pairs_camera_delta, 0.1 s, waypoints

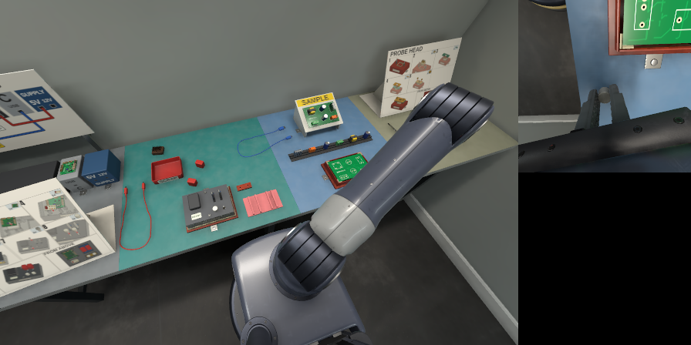R 539 -5 833, 0 54 84, -54 -70 46, 17. Base. Head -17 57. Camera 733, 0 -54 -84

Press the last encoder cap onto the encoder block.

position x=-1 y=-10 z=-16 rotation rx=+0.0 ry=-0.1 rz=+0.1 grip=-17 | base forward=+0 left=+0 turn_left=+0.0
